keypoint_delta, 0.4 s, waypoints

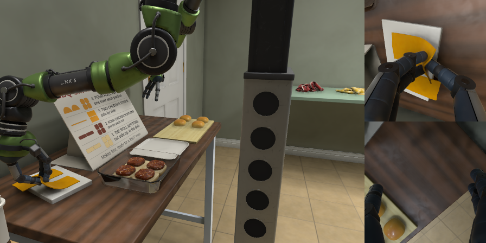R -175 261 1419, -28 93 -23, -52 6 85, 126, tips 0 -75 146, 12 74 147, -12 74 147. L -384 335 626, 20 93 31, -50 37 -78, 0, tips 0 8 147, 12 -5 148, -12 -5 148. Base. Camera 401, 0 27 96, 100 0 0

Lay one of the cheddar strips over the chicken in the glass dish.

R501500500499500500499500500 L544367542500501500500501500t500488495i500510496m500510496 B500500500
